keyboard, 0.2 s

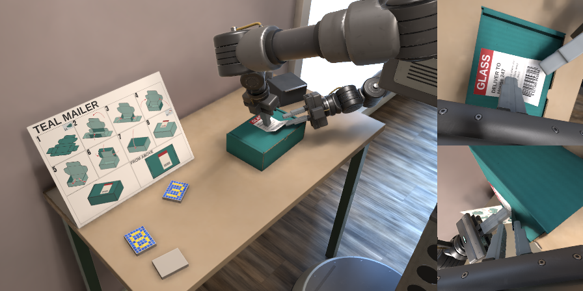R 229 775 1107, -95 29 -14, 32 90 -30, 15. L 162 786 1109, 28 95 16, 73 -10 -68, 0. Camera 875, 0 62 78, 100 0 0

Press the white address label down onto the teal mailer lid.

R> d1 r1 L> f3
